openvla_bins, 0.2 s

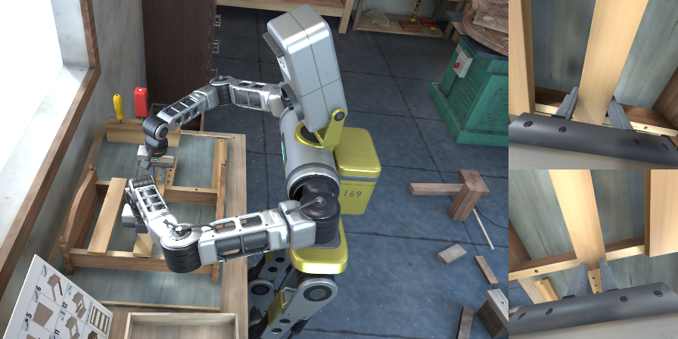R -312 32 1465, -11 74 66, -99 -8 -8, 22. L -314 203 1310, -11 75 65, 99 8 8, 50. Base. Camera 1166, 11 -74 -67

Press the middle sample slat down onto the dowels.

128 128 128 128 128 128 51 129 128 128 128 128 128 91 128 128 128
